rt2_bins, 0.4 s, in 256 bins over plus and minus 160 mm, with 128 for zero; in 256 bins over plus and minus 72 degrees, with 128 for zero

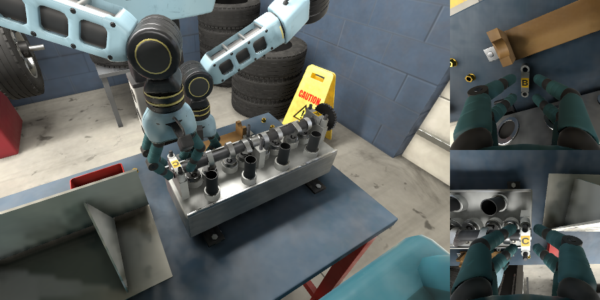R 450 -123 172, -2 -1 -100, 0 -100 1, 25, tips 19 -21 131, 19 21 131, -19 21 131, -19 -21 131. L 323 -20 45, 0 0 -100, 34 94 0, 25, tips 19 21 131, 19 -21 131, -19 -21 131, -19 20 131. Base. Camera 796 -202 509, -66 35 -66, 48 88 0

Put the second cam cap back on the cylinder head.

0 128 128 128 128 128 128 197 128 128 128 128 128 128 128 128 128 128 128 128 128 128 127 128 128 128 197 128 128 128 128 128 128 128 128 128 128 128 128 128 128 128
